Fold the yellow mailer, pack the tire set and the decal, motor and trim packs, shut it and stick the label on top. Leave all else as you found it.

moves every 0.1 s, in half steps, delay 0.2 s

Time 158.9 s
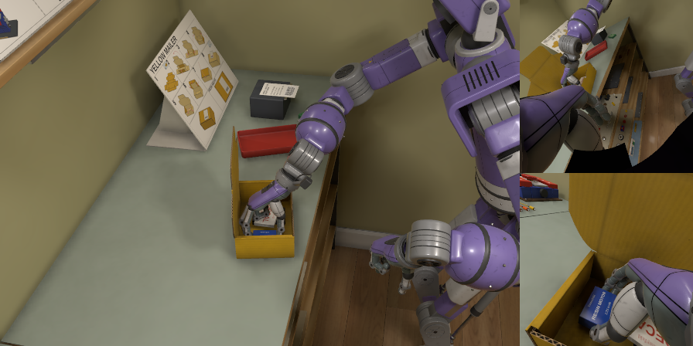C538 R491771535499595469400500502054t516512625i524581625m507581625r490543556e553713615 L557744471500600500542500409054t515487624i524419625m506419626r490460566e631722457

Rt500497500i500503500m500503500
Rt500491500i500508500m500508500r500498504
Rt500490500i500509500m500510500r500497506
Ri500507500r500497507
Rt499497500m499505500r500499506
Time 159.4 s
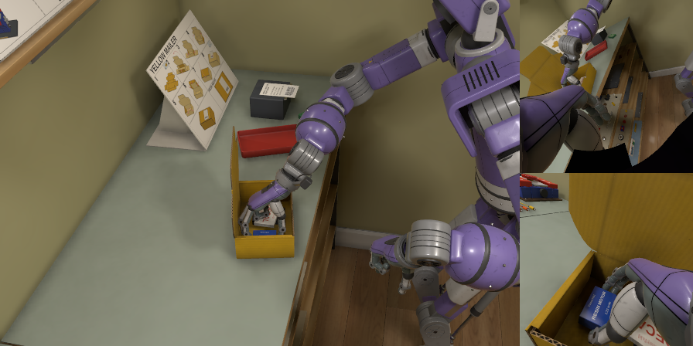C538 R491771535499595469400500502068t516505625i524589625m507588625r490542558e553713615 L557744471500600500542500409054t515487624i524419625m506419626r490460566e631722457

hold
hold
Rr500500501
hold
hold
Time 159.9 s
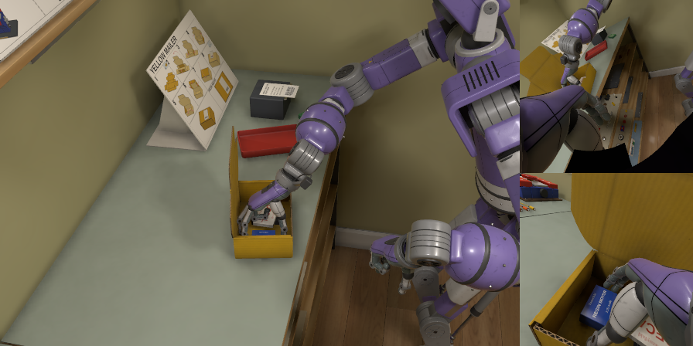C538 R491771535499595469400500502079t515500625i524593625m506594625r490540566e553713615 L557744471500600500542500409054t515487624i524419625m506419626r490460566e631722457

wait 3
R500480500
R501446503501500498500m501500500
R505420503m500499500
R517412503m500499500e482462522
R524426526502496501500e488466544
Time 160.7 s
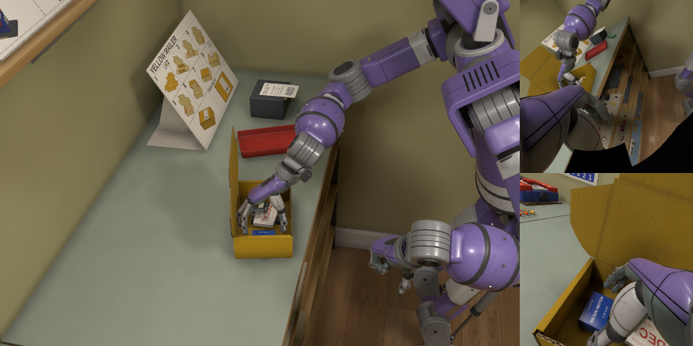C538 R491766535499595469400500502079t515500625i524593625m506594625r490540566e552712617 L557744471500600500542500409054t515487624i524419625m506419626r490460566e631722457

R530452564504490500500e501476577
R530474596506486501500e514482603
R529488612508484502500e527484613
R531496618509482501500e537482614
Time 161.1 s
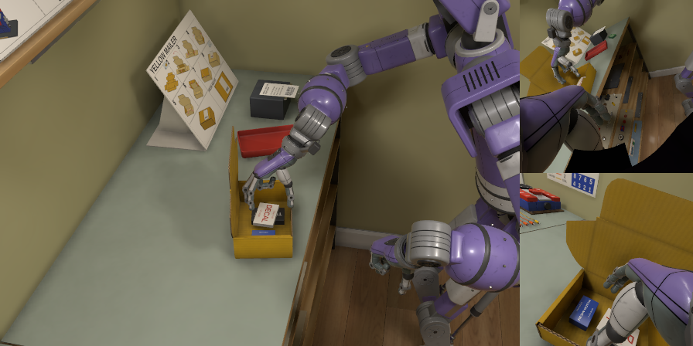C538 R497750544500596471400499498079t515500625i524593625m506594625r490540566e551705626 L557744471500600500542500409054t515487624i524419625m506419626r490460566e631722457

R530496619509482501500e546478612
R528498618507484500500e553474607
R528498618506484501500e560472600
R529498617508482502500e567468592
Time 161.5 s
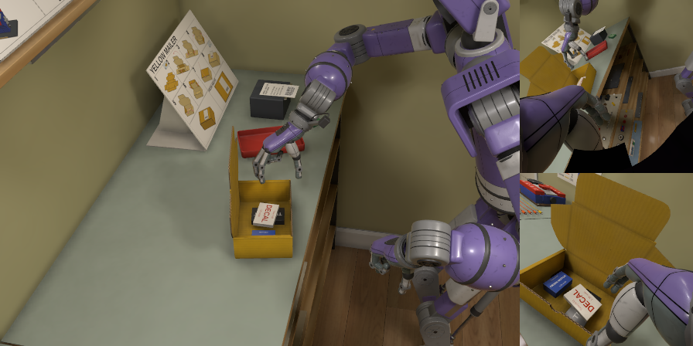C538 R503749565501597476401498487079t515500625i524593625m506594625r490540566e558701650 L557744471500600500542500409054t515487624i524419625m506419626r490460566e631722457

R530498615509482501500
R529496617509484501500
R528496618508484502500
R528496614506484501500
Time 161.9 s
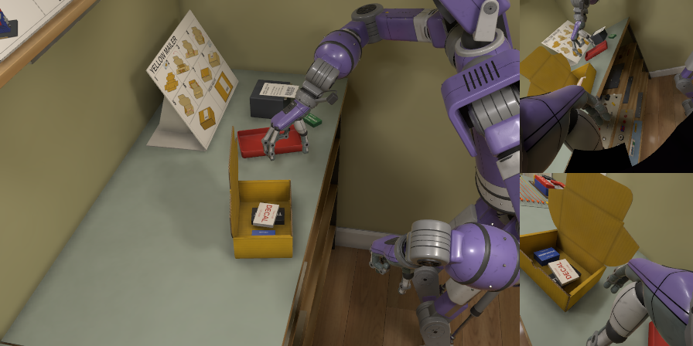C538 R509748590502598482403497475079t515500625i524593625m506594625r490540566e572695669 L557744471500600500542500409054t515487624i524419625m506419626r490460566e631722457

R529496617507484500500
R530496619509484501500
R529496617508484502500
R529498617508484502500
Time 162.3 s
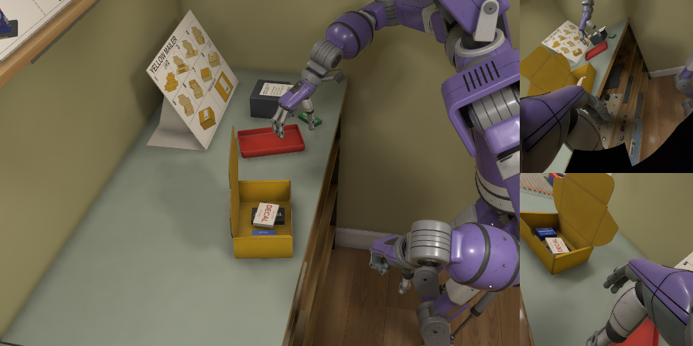C538 R516747618503599488407498462079t515500625i524593625m506594625r490540566e590688682 L557744471500600500542500409054t515487624i524419625m506419626r490460566e631722457

R527498616508484502500
R528498618508482502500
R529496617508482502500
R528502611509484501500
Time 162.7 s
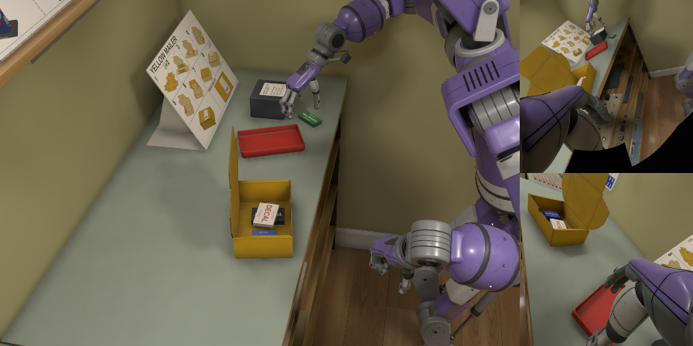C538 R523746643501600494412498452079t515500625i524593625m506594625r490540566e606682689 L557744471500600500542500409054t515487624i524419625m506419626r490460566e631722457

R528514607509484501500
R521540579506488501500
R511568544503494502500
R503564515
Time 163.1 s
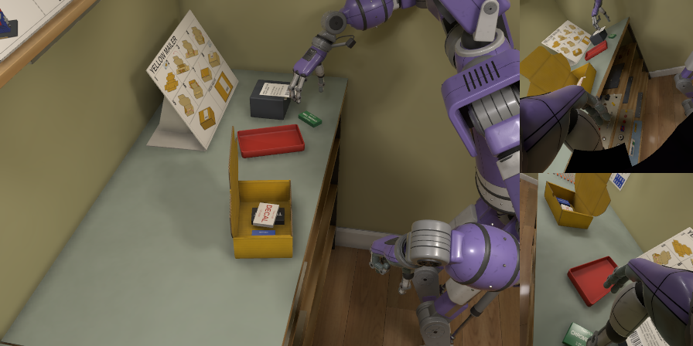C538 R529748666501600499419500442079t515500625i524593625m506593625r490540566e616679690 L557744471500600500542500409054t515487624i524419625m506419626r490460566e631722457

R501532503
hold
hold
R502504501t500499499i500498500
